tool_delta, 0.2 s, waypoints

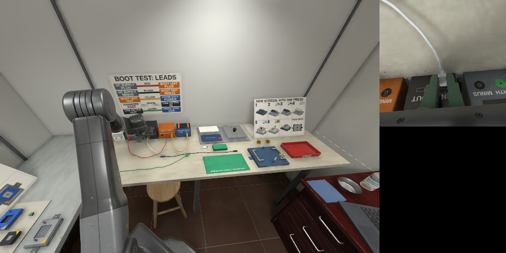R -311 620 700, -5 92 40, -99 -1 -10, 12. Base. Camera 666, 0 60 80, 100 0 0

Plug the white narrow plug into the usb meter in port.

R494500503500499500489 B500500500
